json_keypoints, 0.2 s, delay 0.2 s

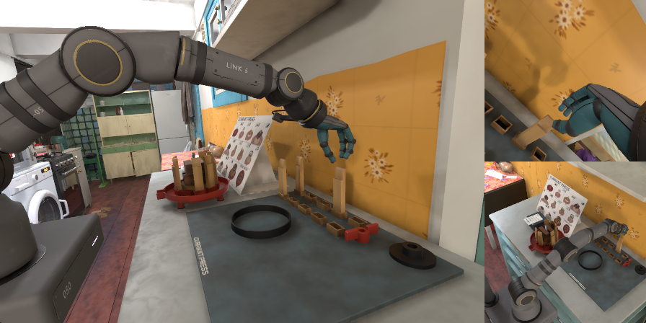R 736 15 164, 22 0 -98, 98 0 22, 17, tips 13 24 104, 18 54 105, 4 54 105. Base. Camera 356 -433 282, 29 93 -20, 95 -31 -8
{"arm": {"points": [709.8, 14.4, 281.1, 717.7, 14.6, 159.9, 754.1, 14.5, 168.0], "thumb": [12.7, 24.5, 104.3], "index": [17.9, 54.4, 105.3], "middle": [3.6, 54.4, 104.8]}, "base": [0.0, 0.0, 0.000]}

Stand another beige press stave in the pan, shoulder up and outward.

{"arm": {"points": [715.6, 14.8, 269.0, 724.5, 15.1, 147.9, 760.8, 15.0, 156.2], "thumb": [12.8, 24.8, 104.4], "middle": [3.7, 54.4, 104.7]}, "base": [0.0, -0.1, 0.000]}
